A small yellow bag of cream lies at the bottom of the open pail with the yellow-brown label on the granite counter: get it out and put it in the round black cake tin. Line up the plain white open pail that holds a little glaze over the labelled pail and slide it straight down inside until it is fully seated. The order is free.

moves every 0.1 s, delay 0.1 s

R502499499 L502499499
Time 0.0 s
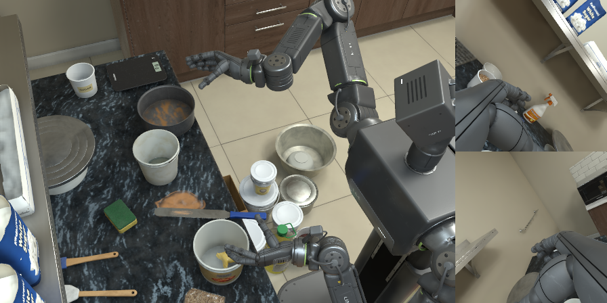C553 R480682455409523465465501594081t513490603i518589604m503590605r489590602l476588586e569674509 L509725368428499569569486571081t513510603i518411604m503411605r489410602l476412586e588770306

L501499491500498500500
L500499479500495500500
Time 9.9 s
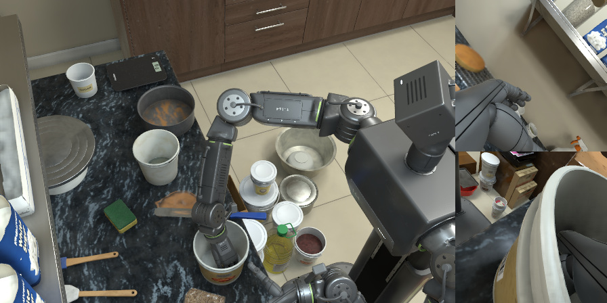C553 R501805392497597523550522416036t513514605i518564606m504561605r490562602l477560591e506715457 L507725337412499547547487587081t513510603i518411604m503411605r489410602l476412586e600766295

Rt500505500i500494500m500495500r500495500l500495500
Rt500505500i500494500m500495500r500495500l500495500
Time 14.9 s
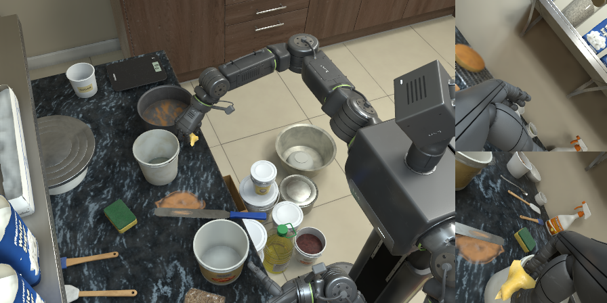C553 R468760472482598512432497427018t513513605i517544606m503544607r489540603l477540592e558717515 L507725337412499547547487587081t513510603i518411604m503411605r489410602l476412586e600766295

R484499547496522507500
R484499547497522507500
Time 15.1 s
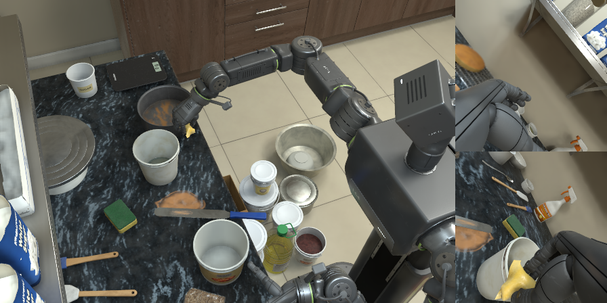C553 R466760478481597512425493434018t513513605i517544606m503544607r489540603l477540592e559718515 L507725337412499547547487587081t513510603i518411604m503411605r489410602l476412586e600766295

R484498547497522507500
R484498548497522507500e503506500
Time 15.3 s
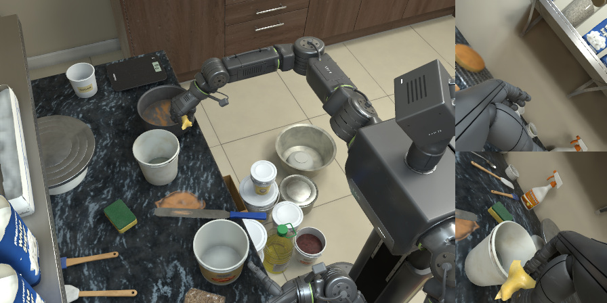C553 R462760487478597513417489445018t513513605i517544606m503544607r489540603l477540592e561719516 L507725337412499547547487587081t513510603i518411604m503411605r489410602l476412586e600766295

R484499548496522506500
R484499547496521506500
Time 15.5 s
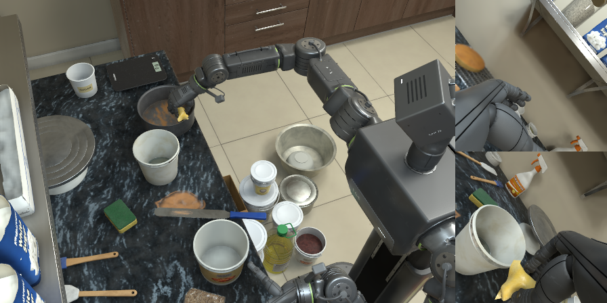C553 R459760496477596513411484457018t513513605i517544606m503544607r489540603l477540592e562720516 L507725337412499547547487587081t513510603i518411604m503411605r489410602l476412586e600766295

R484500546497522507500
R484502544497522507500
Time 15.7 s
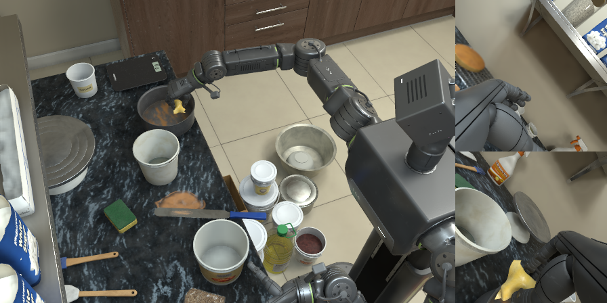C553 R456760504475596514407480470018t513513605i517544606m503544607r489540603l477540592e562721516 L507725337412499547547487587081t513510603i518411604m503411605r489410602l476412586e600766295

R485506542497522507500
R486513539497521506500
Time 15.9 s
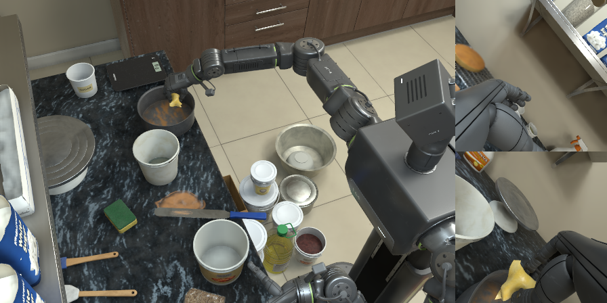C553 R453761512473595515404476483018t513513605i517544606m503544607r489540603l477540592e562720516 L507725337412499547547487587081t513510603i518411604m503411605r489410602l476412586e600766295

R487521537497520506500
R488532533498518506500e476486495
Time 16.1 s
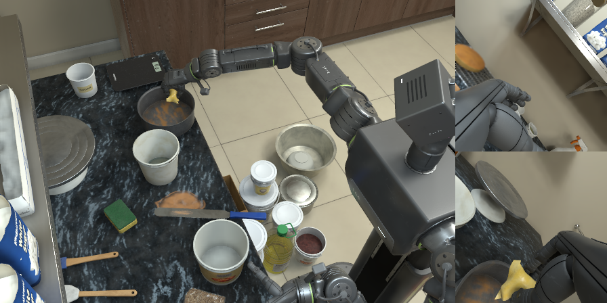C553 R450765521472595517404472499018t513513605i517544606m503543607r489540603l477540592e558718515 L507725337412499547547487587081t513510603i518411604m503411605r489410602l476412586e600766295

R489542530498517506500e470484490
R492549523498515505500e464487486
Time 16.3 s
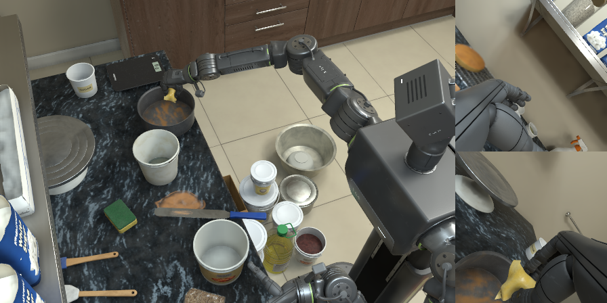C553 R448770526471594518405469508018t513513605i517544606m503543607r489540603l477540592e557717515 L507725337412500547547487587081t513510603i518411604m503411605r489410602l476412586e600766295

R493550518498513504500e461495481
R495548513498511503500e462506480 Le498502500
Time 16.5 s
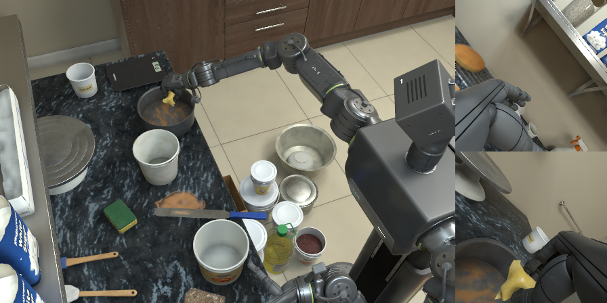C553 R447779531470593520407466517018t513513605i517544606m503543607r489540603l477540592e551715513 L507725337412500547547487587081t513510603i518411604m503411605r489410602l476412586e600766295

R496546509498510503500
R498541505498507502500
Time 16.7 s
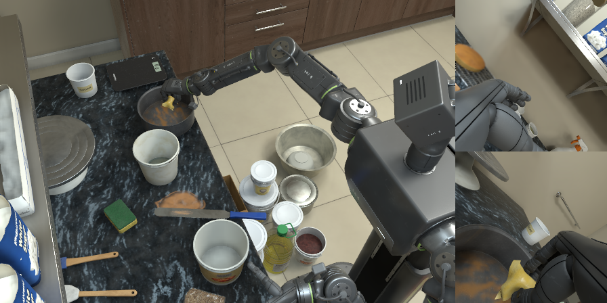C553 R445788534470593521409465524018t513513605i517544606m503543607r489540603l477540592e544715509 L507725337412500547547487587081t513510603i518411604m503411605r489410602l476412586e600767295

R499534502499504502500
R500527500
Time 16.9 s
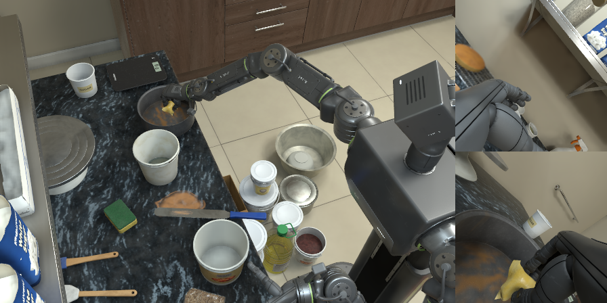C553 R445795535469593521411464528018t513513605i517544606m503543607r489540603l477540592e539718506 L507725337412500547547487587081t513510603i518411604m503411605r489410602l476412586e600767295

R501523498
R502515498
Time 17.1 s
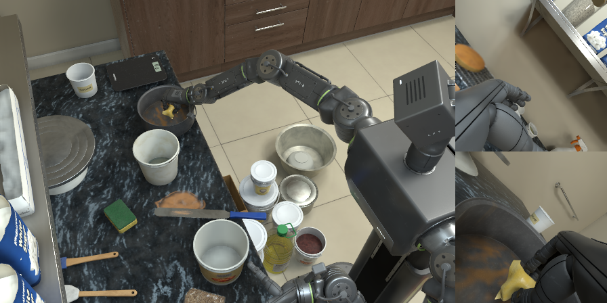C553 R444801535469593521411464529018t513513605i517544606m503543607r489540603l477540592e536723503 L507725337412500547547487587081t513510603i518411604m503411605r489410602l476412586e600767295

hold
hold
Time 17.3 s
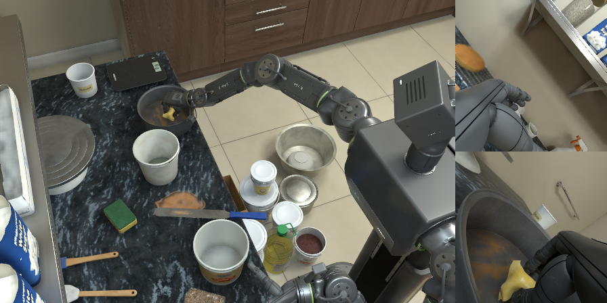C553 R445802535469593521411464529018t513513605i517544606m503544607r489540603l477540592e536724503 L507725337412499547547487587081t513510603i518411604m503411605r489410602l476412586e600767295

hold
R501501499
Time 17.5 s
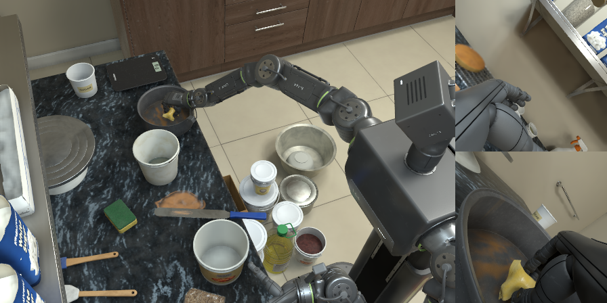C553 R445802535469593521412464529018t513513605i517544606m503544607r489540603l477540592e536725502 L507725337412499547547487587081t513510603i518411604m503411605r489410602l476412586e600767295

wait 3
R501501499t501521496i500490496m500494497r501500500l499502501
R501502499t500512498i501503500m500505499r499511501l497511502
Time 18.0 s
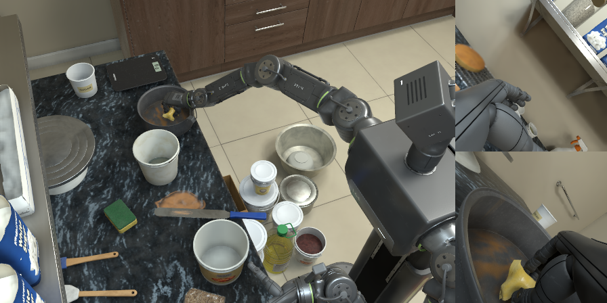C553 R445803535469593521412464529018t513513605i518544606m503544607r489540603l477541592e535725502 L507725337412499547547487587081t513510603i518411604m503411605r489410602l476412586e600767295

Rt499501499i500516500m500520500r498523500l498523501
Rt499497500i499521499m500520499r499525499l500524500
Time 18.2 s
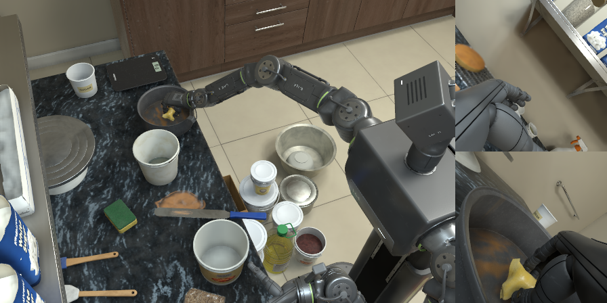C553 R445803535469593521411464529027t513514605i519553607m503554607r488551604l474552594e535725502 L507725337412499547547487587081t513510603i518411604m503411605r489410602l476412586e600767295

Rt500496499i499518497m500516497r501515499
R501499499i499512498m500509498r502508499l501508499
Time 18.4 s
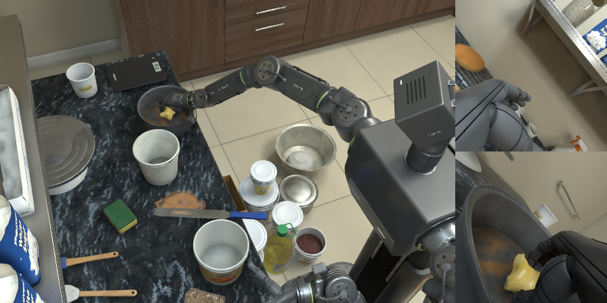C553 R445803535469593521411464529039t512512605i518563606m503564606r488564603l475564593e535725502 L507725337412500547547487587081t513510603i518411604m503411605r489410602l476412586e600767295

Ri500504499m500503499l502505499
Rt500499500i500499500
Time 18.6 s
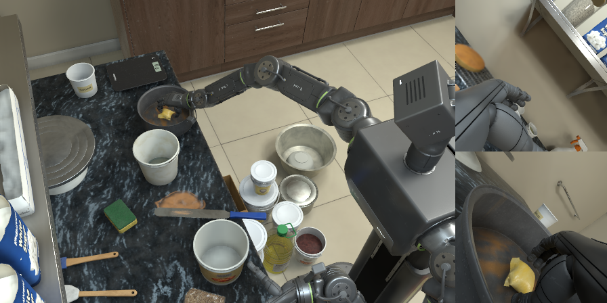C553 R445804535469593521411464529047t512510604i517570605m503569605r489567602l475568593e535725502 L507725337412499547547487587081t513510603i518411604m503411605r489410602l476412586e600767295

Ri500498501r500501500l501502499
hold
hold
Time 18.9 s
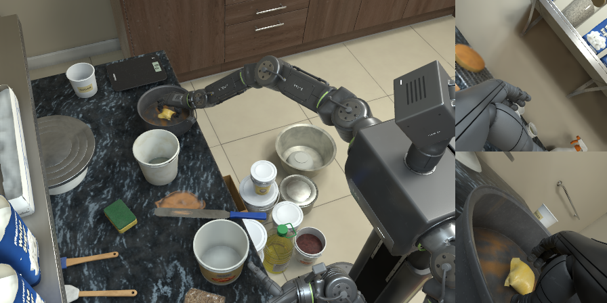C553 R445803535469593521411464529047t512509604i518569605m503569605r489569602l477570592e535725502 L507725337412499547547487587081t513510603i518411604m503411605r489410602l476412586e600767295

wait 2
R502497499
hold
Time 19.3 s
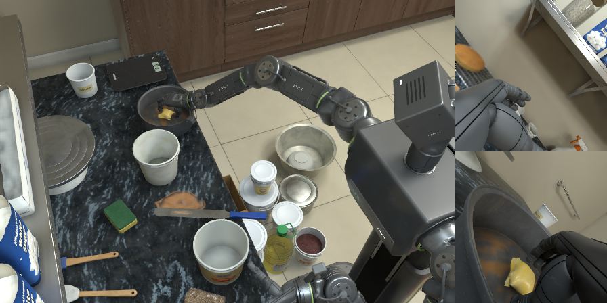C553 R445803535469593521411464529047t512509604i518569606m503569605r489569602l477571592e535725502 L507725337412499547547487587081t513510603i518411604m503411605r489410602l476412586e600767295

hold
hold
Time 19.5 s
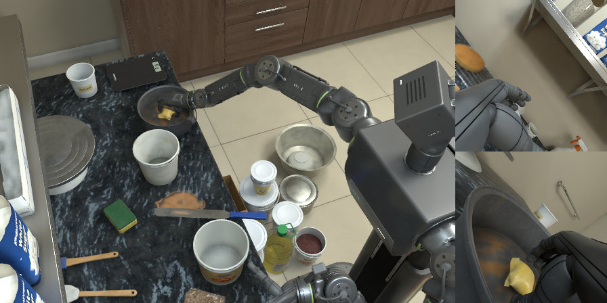C553 R445803535469593521411464529047t512509604i518569606m503569605r489569602l477571592e535725502 L507725337412499547547487587081t513510603i518411604m503411605r489410602l476412586e600767295

R501488498
R501476497
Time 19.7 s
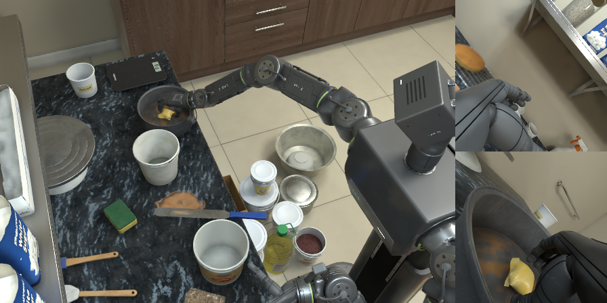C553 R445802535469593521411464529047t512509604i518569606m503569605r489569602l477571592e536724503 L507725337412499547547487587081t513510603i518411604m503411605r489410602l476412586e600767295

R503463494500499500500
R505455490499498500500
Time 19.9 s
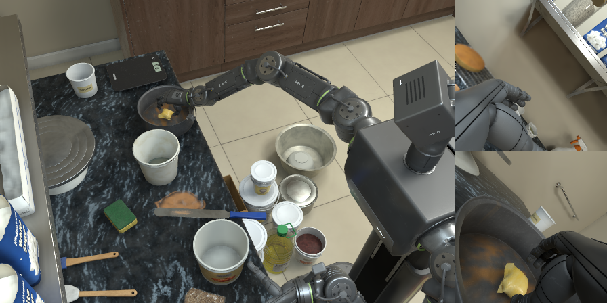C553 R445796534469593521411463529047t512509604i517569606m503569605r489569602l477571592e538720505 L507725337412499547547487587081t513510603i518411604m503411605r489410602l476412586e600767295

R506447485499497500500
R507442481499496499500
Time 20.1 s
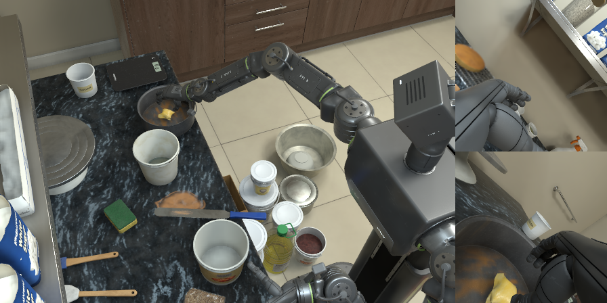C553 R445788532468593520411463528047t512509604i517569606m503569605r489569602l477571592e543716509 L507725337412499547547487587081t513510603i518411604m503411605r489410602l476412586e600767295

R508442473499495499500
R510445466498494499500
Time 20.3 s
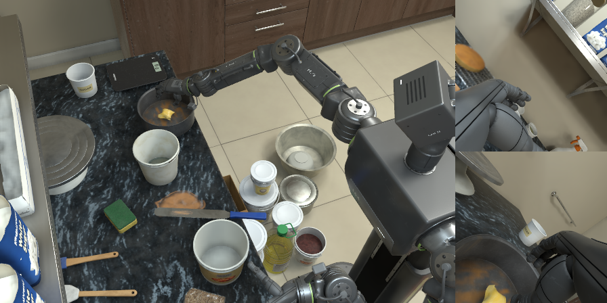C553 R447777528468593519410464526047t512509604i517569606m503569605r489569602l477571592e550714512 L507725337412499547547487587081t513510603i518411604m503411605r489410602l476412586e600767295

R512455456498492500500
R514466449497489500500
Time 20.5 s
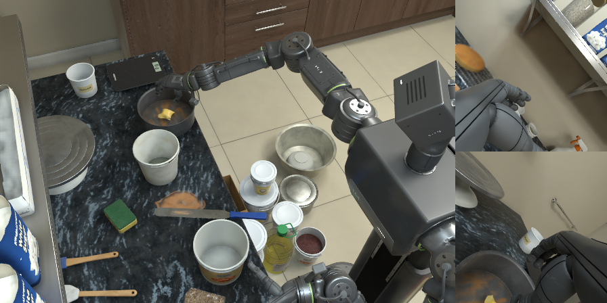C553 R448770523468593517409465524047t512509604i517569606m503569605r489569602l477571592e553714514 L507725337412499547547487587081t513510603i518411604m503411605r489410602l476412586e600767295

R516480442497488500500
R517491439497488499500
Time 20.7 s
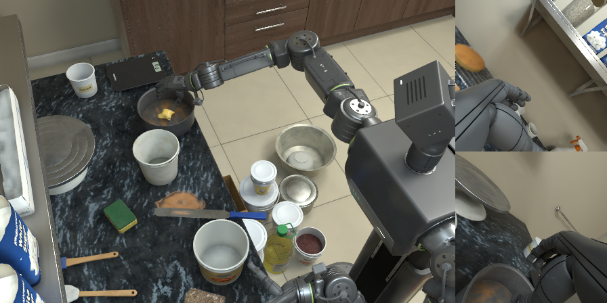C553 R450765513467593513408465518047t512509604i517569606m503569605r489569602l477571592e558714515 L507725337412499547547487587081t513510603i518411604m503411605r489410602l476412586e600767295

R517498437497488499500
R517501437497489499500
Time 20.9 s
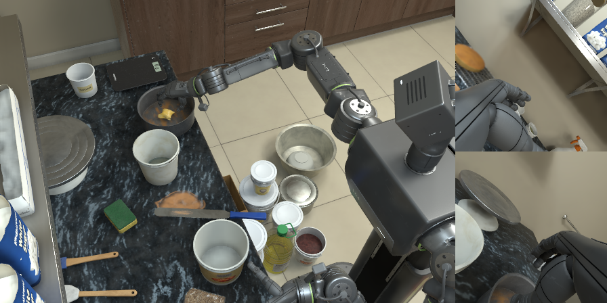C553 R454764499467594509407466511047t512509604i517569606m503569605r489569602l477571592e560714516 L507725337412499547547487587081t513510603i518411604m503411605r489410602l476412586e600767295

R517501437497489500500
R517501439497489500500
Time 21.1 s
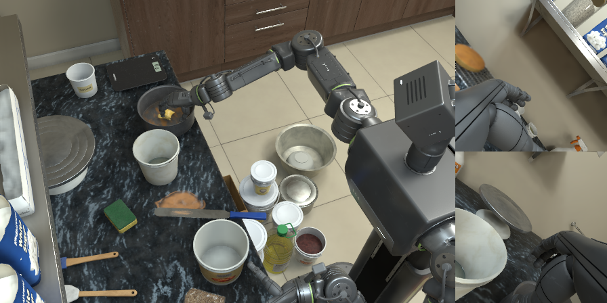C553 R456764491467594506406466506047t512509604i517569606m503569605r489569602l477571592e560714516 L507725337412499547547487587081t513510603i518411604m503411605r489410602l476412586e600767295

R515502448497490500500
R511502459498492499500
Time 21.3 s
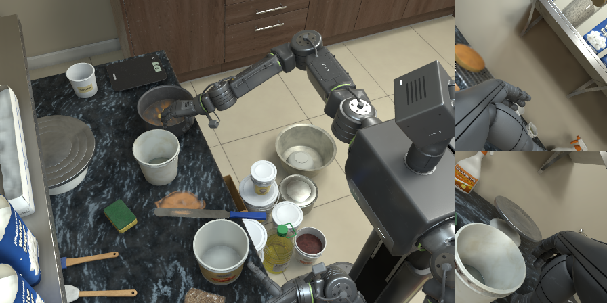C553 R459765478466594501406466499047t512509604i517569606m503569605r489569602l477571592e559714516 L507725337412499547547487587081t513510603i518411604m503411605r489410602l476412586e600767295

R507501475
R504500488499498500500
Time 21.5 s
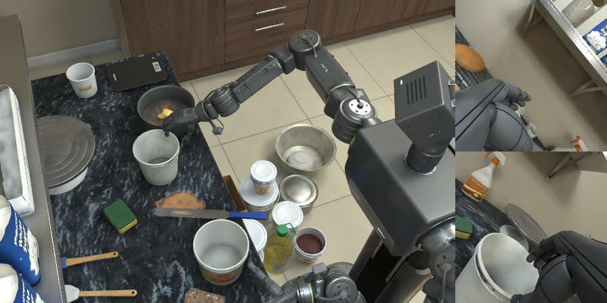C553 R461765473467594499406467496047t512509604i517569606m503569605r489569602l477571592e558714515 L507725337412499547547487587081t513510603i518411604m503411605r489410602l476412586e600767295

R502499496
hold
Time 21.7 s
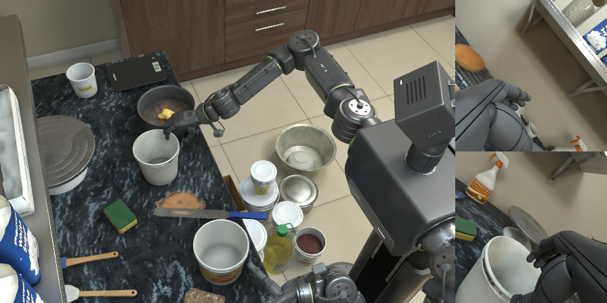C553 R461765472467594499406467496047t512509604i517569606m503569605r489569602l477571592e558714515 L507725337412499547547487587081t513510603i518411604m503411605r489410602l476412586e600767295

hold
R501508498t500506500i500495499m500495500r500494500l500494500
R501518497t500512500i500489499m500489500r500489500l500488500
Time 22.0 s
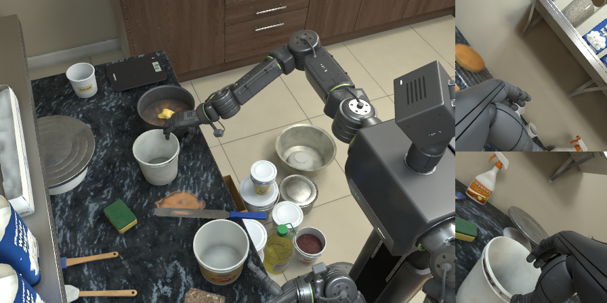C553 R461765472467594498406467496047t512509604i517569606m503569605r489569602l477571592e558714515 L507725337412499547547487587081t513510603i518411604m503411605r489410602l476412586e600767295

R501523497t500512500i500488500m500488500r500488500l500488500
R501521498t500501500i500499500m501500500r500496500l500496500
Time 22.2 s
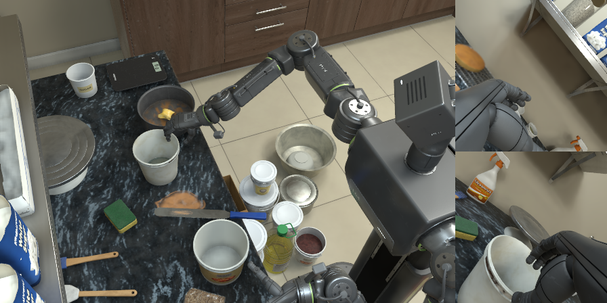C553 R461769471467594499406467496031t512517604i517561605m503561605r489561602l477562592e556714515 L507725337412499547547487587081t513510603i518411604m503411605r489410602l476412586e600767295

R501518498t501510498i500495499m500498499r500496500l500497500
R502515499t500502500i500496500m500496500
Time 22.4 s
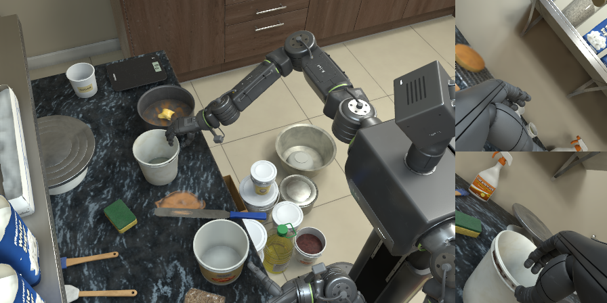C553 R461772471467594498406467496026t512520604i517558605m503559605r489557602l477559592e555714515 L507725337412500547547487587081t513510603i518411604m503411605r489410602l476412586e600767295

R502510499t500502500i500497500m500496500
Ri500500501
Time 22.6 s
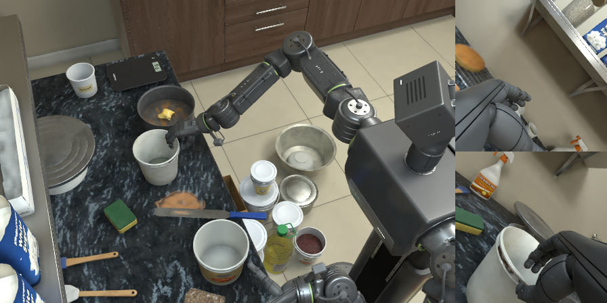C553 R461775471467594499406467496020t513524603i517556605m503558605r489556602l477558592e554714514 L507725337412499547547487587081t513510603i518411604m503411605r489410602l476412586e600767295

Rt501510498i500495499m500498500
Rt500500501i500499500
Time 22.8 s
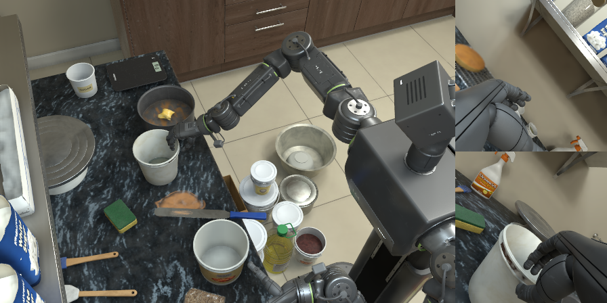C553 R461776471467594498406467496020t513523604i517555605m503556605r489555602l477557592e554714514 L507725337412499547547487587081t513510603i518411604m503411605r489410602l476412586e600767295

Rt500505499i500497499
Rt499498501i500499500m500498500r500497500l500497500
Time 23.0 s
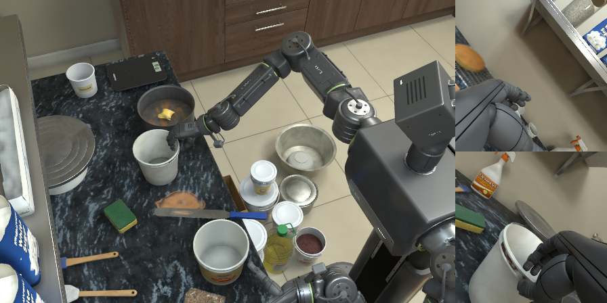C553 R461776471467594499406467496014t513528603i517553605m503555605r489555602l477557592e554714514 L507725337412499547547487587081t513510603i518411604m503411605r489410602l476412586e600767295

R501500499t500502501i500497501m500496501r500494500l500495500
R501501499t500502501i500498501m500496500r500494500l500495500
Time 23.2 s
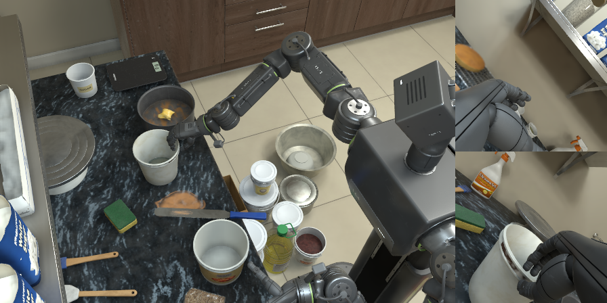C553 R461776471467594499406467496013t513527604i517552604m503554605r489554602l477556592e554714514 L507725337412499547547487587081t513510603i518411604m503411605r489410602l476412586e600767295

Rt500504500i500496500m500495500r500494500l500495500
Rt500505500i500494500m500494500r500499500l500495500
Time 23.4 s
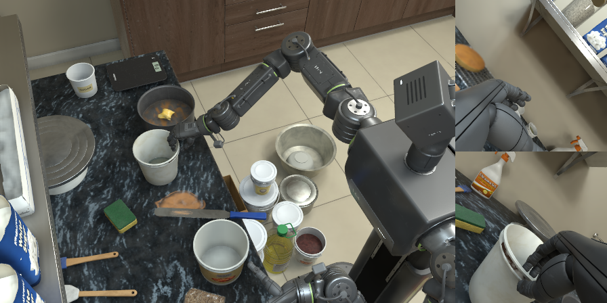C553 R461777471467594498406467496010t513528605i517550606m503551605r489550603l476552592e553714514 L507725337412499547547487587081t513510603i518411604m503411605r489410602l476412586e600767295

Rt500503500l500495500
Rt500499500i500499500m500495500l501494500
